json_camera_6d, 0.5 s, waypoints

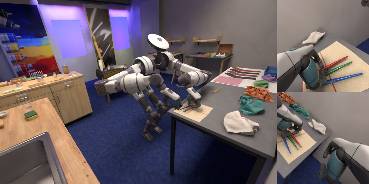R 249 124 921, 9 91 40, 82 16 -55, 12, tips 24 35 133, 26 81 135, 9 54 93. L 466 129 1071, 8 91 41, -63 -27 73, 0, tips 25 -43 134, 27 -70 136, 9 -55 81. Base. Camera 1407, -8 -91 -41
{"right": {"position": [0.249, 0.124, 0.921], "rotation": [0.561, -0.377, 0.737, 0.823, 0.156, -0.547], "gripper": 0.012, "thumb": [0.024, 0.035, 0.133], "index": [0.026, 0.081, 0.135], "middle": [0.009, 0.054, 0.093]}, "left": {"position": [0.466, 0.129, 1.071], "rotation": [-0.771, 0.314, -0.554, -0.632, -0.273, 0.725], "gripper": 0.000, "thumb": [0.025, -0.043, 0.134], "index": [0.027, -0.070, 0.136], "middle": [0.009, -0.055, 0.081]}, "base": [0.000, 0.000, 0.000]}

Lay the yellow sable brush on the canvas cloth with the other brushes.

{"right": {"position": [0.249, 0.124, 0.922], "rotation": [0.561, -0.377, 0.737, 0.823, 0.156, -0.547], "gripper": 0.012, "thumb": [0.024, 0.035, 0.133], "index": [0.026, 0.081, 0.135], "middle": [0.009, 0.054, 0.093]}, "left": {"position": [0.466, 0.128, 1.071], "rotation": [-0.771, 0.314, -0.554, -0.632, -0.273, 0.725], "gripper": 0.011, "thumb": [0.024, -0.035, 0.134], "index": [0.026, -0.081, 0.136], "middle": [0.009, -0.054, 0.089]}, "base": [0.000, 0.000, 0.000]}
